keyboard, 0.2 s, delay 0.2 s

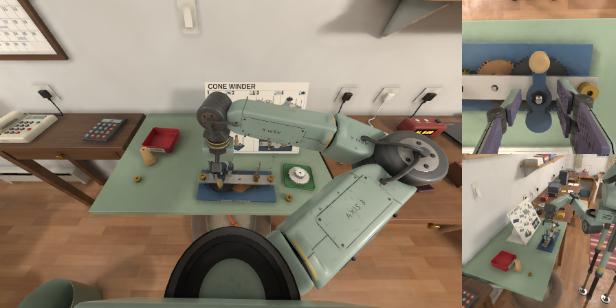R -34 448 306, 1 100 0, -100 1 2, 45. Base. Head 1 49. Camera 542, 0 75 66, 100 0 0

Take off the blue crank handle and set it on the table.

> x25
